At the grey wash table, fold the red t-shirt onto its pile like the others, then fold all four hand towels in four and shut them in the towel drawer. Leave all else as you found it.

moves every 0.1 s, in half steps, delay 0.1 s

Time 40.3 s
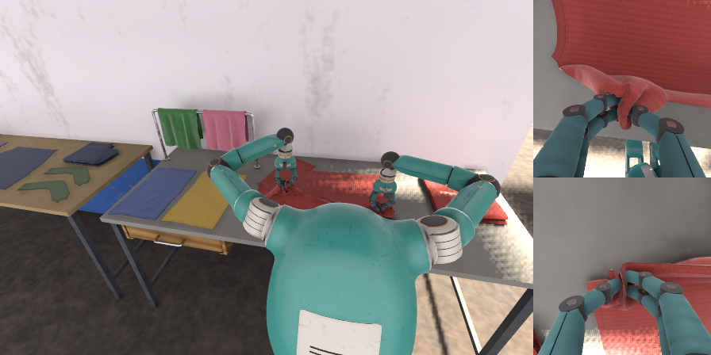C534 R616701485500600500403500524003t500490643i512511645m488511646e669642434 L517681510500600501598500483001t500510644i512491646m488492646e450640478

R501500508 L505502517504502499500
L502502512504502499500
R500500502
hold
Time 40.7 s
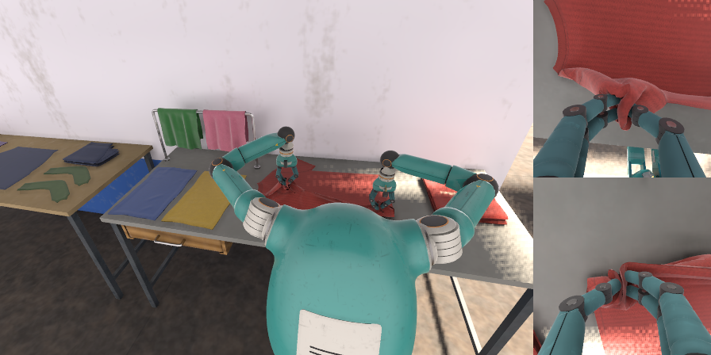C534 R616701486500600500403500524003t500490643i512511645m488511646e669642434 L518681513501600504598500481001t500510644i512491646m488492646e451640479

L500500500
hold
hold
hold
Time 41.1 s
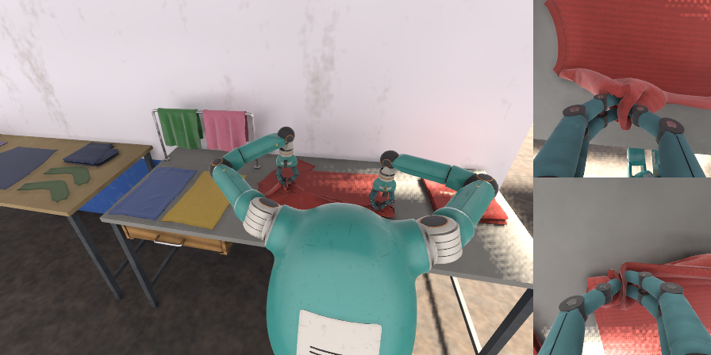C534 R616701486500600500403500524003t500490643i512511645m488511646e669642434 L518681513501600504598500481001t500510644i512491646m488492646e451640479

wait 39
R500502500 L498504498
R498504500 L493512495498500500500
R494506501 L488520492498498500500
R492506503 L484526489498498500500
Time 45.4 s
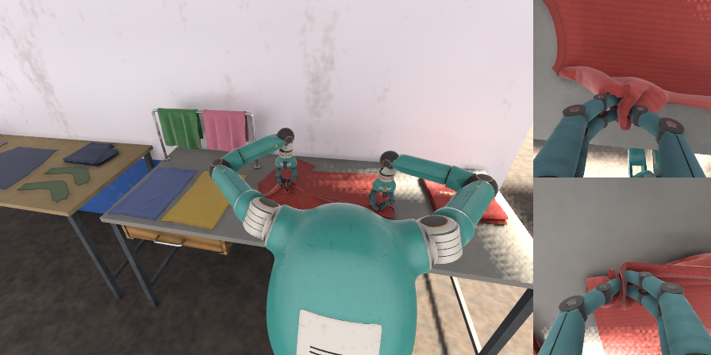C534 R615702487500600500403500524003t500490643i512511645m488511646e669642434 L516684511501600503598500482001t500510644i512491646m488492646e450641478

R492508503 L484530489498498500500
R492508501 L483530487496498501500
R492508501 L483530487496496501500
R492508501 L484528489
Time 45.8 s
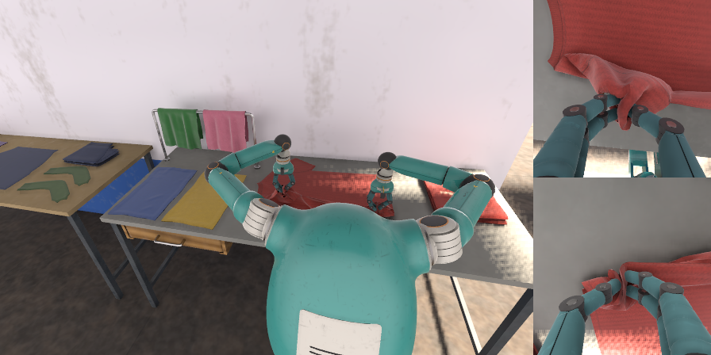C534 R614704487500600500403500524003t500490643i512511645m488511646e667643436 L513690509500600500599500484001t500510644i512491646m488492646e446643475

R494506501 L486522490
R496504501 L493514493498500500500
L497506496
hold
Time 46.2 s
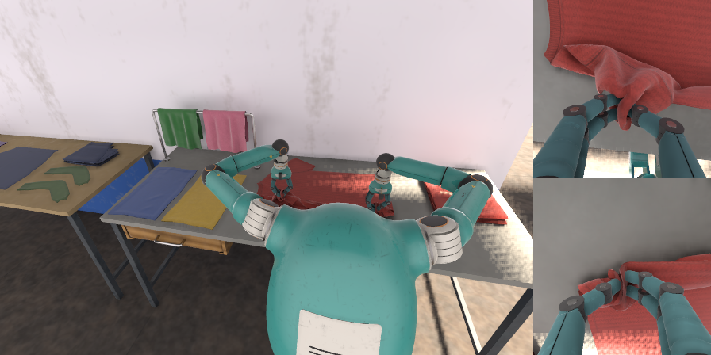C534 R613705487500600500403500524003t500490643i512511645m488511646e667644436 L511694507500600499599500484001t500510644i512491646m488492646e444644474

hold
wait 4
R500500498 L499500496500498500500
R499500496 L499500492
R499500492 L497502484498496500500
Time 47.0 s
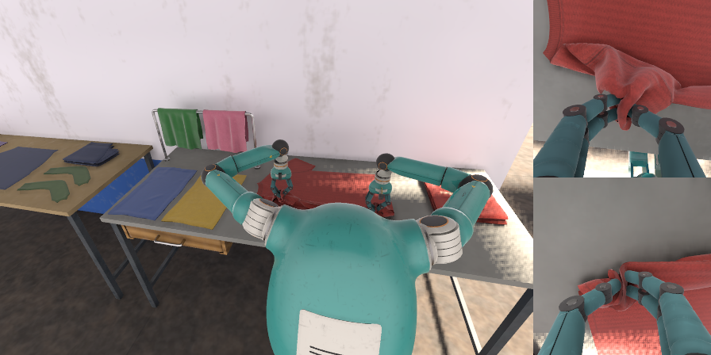C534 R613705487500600500403500524003t500490643i512511645m488511646e667644436 L511694506500600499599500485001t500510644i512491646m488492646e444644473

R498500490 L496502476496494501500
R498500486 L494502468496494501500
R497500484 L495504462496492501500
R497500484 L495508458494490501500
